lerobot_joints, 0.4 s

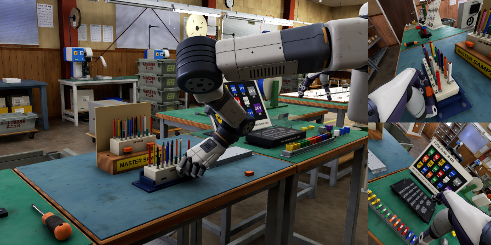R joints 10 139 -50 130 -36 3 155, 356 -471 209, 0 0 -100, 100 0 0, 96, tips 15 -12 123, 21 106 124, 4 106 125, -13 107 122, -28 104 102. L joints 82 29 -121 108 -138 95 0, 522 191 15, 42 -6 -91, -19 -98 -2, 16, tips 15 -25 108, 17 -68 109, 6 -45 63, -10 -43 56, -22 -42 51. Torso joints 701. Base. Camera -24 963 372, 58 -79 -20, -80 -59 2
{"right_j1.pos": 9.8, "right_j2.pos": 138.5, "right_j3.pos": -50.0, "right_j4.pos": 129.5, "right_j5.pos": -36.5, "right_j6.pos": 2.8, "right_j7.pos": 155.2, "right_grip.pos": 100, "right_thumb_x.pos": 14.9, "right_thumb_y.pos": -12.0, "right_thumb_z.pos": 123.1, "right_index_x.pos": 21.1, "right_index_y.pos": 105.6, "right_index_z.pos": 124.2, "right_middle_x.pos": 3.9, "right_middle_y.pos": 106.3, "right_middle_z.pos": 125.3, "right_ring_x.pos": -12.6, "right_ring_y.pos": 106.7, "right_ring_z.pos": 121.6, "right_little_x.pos": -28.1, "right_little_y.pos": 104.4, "right_little_z.pos": 102.2, "left_j1.pos": 82.0, "left_j2.pos": 29.1, "left_j3.pos": -120.6, "left_j4.pos": 108.1, "left_j5.pos": -138.5, "left_j6.pos": 95.2, "left_j7.pos": 0.3, "left_grip.pos": 17, "left_thumb_x.pos": 15.3, "left_thumb_y.pos": -25.1, "left_thumb_z.pos": 107.6, "left_index_x.pos": 17.4, "left_index_y.pos": -67.6, "left_index_z.pos": 108.5, "left_middle_x.pos": 6.1, "left_middle_y.pos": -44.7, "left_middle_z.pos": 63.0, "left_ring_x.pos": -10.1, "left_ring_y.pos": -43.2, "left_ring_z.pos": 55.7, "left_little_x.pos": -22.0, "left_little_y.pos": -42.2, "left_little_z.pos": 50.6, "t1.pos": 700.6, "forward.pos": 0.0, "left.pos": 0.0, "turn_left.pos": 0.0}

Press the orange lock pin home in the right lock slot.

{"right_j1.pos": 9.7, "right_j2.pos": 138.5, "right_j3.pos": -50.0, "right_j4.pos": 129.5, "right_j5.pos": -36.5, "right_j6.pos": 2.7, "right_j7.pos": 155.3, "right_grip.pos": 100, "right_thumb_x.pos": 14.9, "right_thumb_y.pos": -12.0, "right_thumb_z.pos": 123.1, "right_index_x.pos": 21.1, "right_index_y.pos": 105.6, "right_index_z.pos": 124.3, "right_middle_x.pos": 3.9, "right_middle_y.pos": 106.3, "right_middle_z.pos": 125.3, "right_ring_x.pos": -12.6, "right_ring_y.pos": 106.7, "right_ring_z.pos": 121.6, "right_little_x.pos": -28.1, "right_little_y.pos": 104.4, "right_little_z.pos": 102.2, "left_j1.pos": 81.8, "left_j2.pos": 29.8, "left_j3.pos": -121.0, "left_j4.pos": 110.2, "left_j5.pos": -138.9, "left_j6.pos": 96.1, "left_j7.pos": 1.4, "left_grip.pos": 18, "left_thumb_x.pos": 16.3, "left_thumb_y.pos": -24.2, "left_thumb_z.pos": 106.7, "left_index_x.pos": 17.3, "left_index_y.pos": -69.8, "left_index_z.pos": 107.7, "left_middle_x.pos": 6.1, "left_middle_y.pos": -42.5, "left_middle_z.pos": 70.9, "left_ring_x.pos": -10.1, "left_ring_y.pos": -40.9, "left_ring_z.pos": 61.6, "left_little_x.pos": -21.5, "left_little_y.pos": -40.5, "left_little_z.pos": 55.4, "t1.pos": 700.6, "forward.pos": 0.0, "left.pos": -0.1, "turn_left.pos": 0.0}
